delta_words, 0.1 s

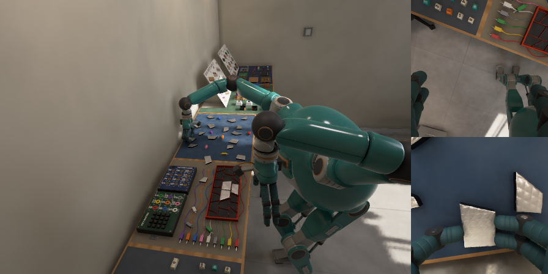R -156 776 1262, 0 100 -1, -32 -1 -95, 33, tips 0 -26 129, 12 24 130, -12 24 130. L 121 520 500, 0 100 0, -9 0 100, 126, tips 0 75 145, 12 -74 147, -12 -74 147. Base. Camera 786, -4 52 85, 100 8 0

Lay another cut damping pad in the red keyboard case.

R right 13 up 22 near 20 cw 9 close 15t500502499i500498499m500498499 L right 0
